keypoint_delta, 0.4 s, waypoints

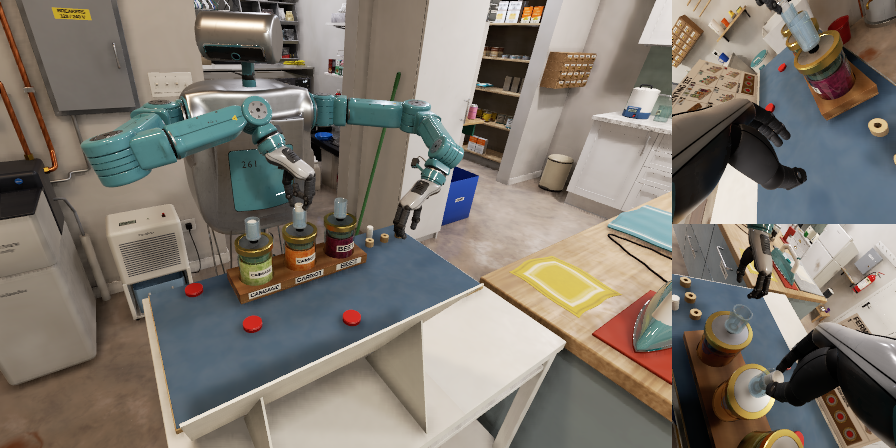R -73 364 749, 0 100 1, 90 0 -45, 9, tips 16 29 125, 16 62 126, 6 44 71. L 211 455 804, -1 100 0, 69 1 72, 46, tips 15 -16 125, 21 -77 125, 4 -77 125. Base. Camera 1480, 2 49 87, 100 -4 0

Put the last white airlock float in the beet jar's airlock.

R505490504485500504510501497t499492499i500510500m500500501 L500500500504500503497500496t500500500i500500500m500500500 B500501500
